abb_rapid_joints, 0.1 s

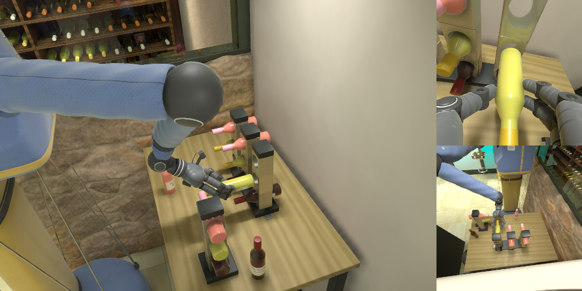R joints 93 32 -142 125 -48 -76 -99, 689 -248 164, 78 -13 -62, -2 -98 18, 39, tips 0 -31 176, 15 30 178, -15 30 178. Torso joints 925. Base. Camera 460 -1072 1010, 20 77 -61, 95 -31 -8
MoveAbsJ [93.4,32.5,-141.9,125.0,-47.9,-75.6,-99.5], vmax, fine, tool0;
g_MoveTo 39.0;
Set_thumb [0.0,-31.0,176.1];
Set_index [15.2,30.5,178.3];
Set_middle [-15.2,30.5,178.0];
Set_torso [924.8];
Set_base [0.0,0.0,0.0];

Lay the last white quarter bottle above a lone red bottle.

MoveAbsJ [95.1,31.6,-144.2,125.4,-44.2,-75.6,-101.3], vmax, fine, tool0;
g_MoveTo 24.2;
Set_thumb [0.0,-11.5,169.6];
Set_index [15.2,14.6,173.7];
Set_middle [-15.2,14.5,173.8];
Set_torso [920.3];
